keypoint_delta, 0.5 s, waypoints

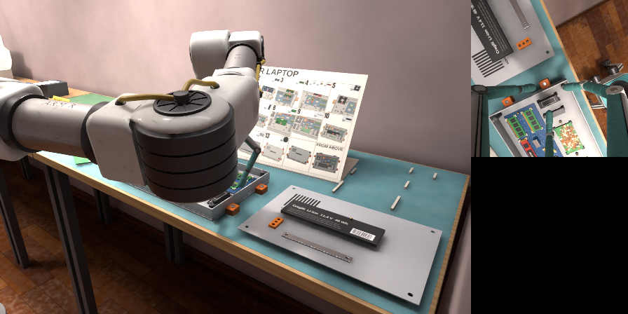R -28 357 675, 7 100 -5, -100 7 5, 64, tips 0 -38 189, 33 20 189, -33 19 189. Base. Camera 418, 0 39 92, 100 1 0

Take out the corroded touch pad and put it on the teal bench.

R404511591487495453525503534t500500500i500500500m500500500 B500500500
